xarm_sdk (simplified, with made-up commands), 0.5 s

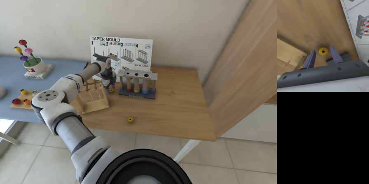R 791 248 810, 0 -1 -100, 95 -32 1, 48. Base. Head 6 50. Camera 247 8 1459, 64 7 -77, 10 -99 0
arm.set_servo_cartesian([791.4, 248.1, 810.0, 179.7, 0.5, 71.4])
arm.set_gripper_position(370)
base.move(0.0, 0.0, 0.0)
head.move(5.8, 50.0)

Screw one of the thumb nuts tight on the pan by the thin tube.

arm.set_servo_cartesian([791.4, 248.0, 810.2, 179.7, 0.5, 71.4])
arm.set_gripper_position(173)
